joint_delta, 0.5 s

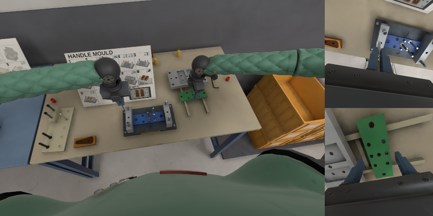R joints 64 55 -97 111 -116 70 -30, 633 -270 909, 1 0 -100, -100 -4 -1, 74. L joints 64 46 -89 129 64 -87 83, 538 116 1037, 0 0 -100, 0 -100 0, 6. Torso joints 912. Base. Head -9 60. Camera 131 -11 1654, 49 -8 -87, -15 -99 0

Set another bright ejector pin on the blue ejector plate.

R500499500501499501502500 L462400474433445508542494 B500500500 E500500
